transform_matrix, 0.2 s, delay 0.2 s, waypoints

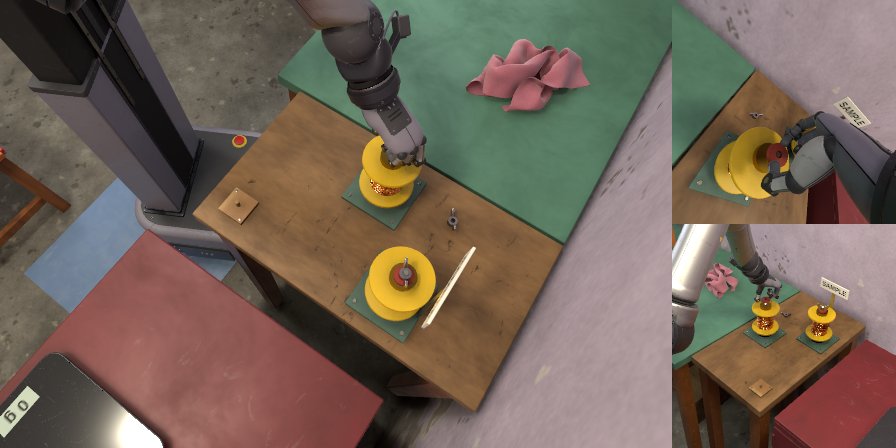R 521 -246 142, -1 8 -100, 73 -68 -6, 16, tips 13 16 91, 15 51 92, 5 38 54, -8 35 48. Base. Camera 466 -582 703, -3 36 -93, 99 12 1
matrix: 0.682 0.731 -0.008 0.521 0.729 -0.679 0.082 -0.246 0.054 -0.062 -0.997 0.142; gripper: 0.016; thumb: 0.013 0.016 0.091; index: 0.015 0.051 0.092; middle: 0.005 0.038 0.054; ring: -0.008 0.035 0.048
base: 0.000 0.000 0.000

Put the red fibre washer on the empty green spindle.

matrix: 0.682 0.731 -0.009 0.521 0.729 -0.680 0.079 -0.246 0.052 -0.060 -0.997 0.125; gripper: 0.001; thumb: 0.013 0.018 0.090; index: 0.016 0.046 0.090; ring: -0.008 0.035 0.049
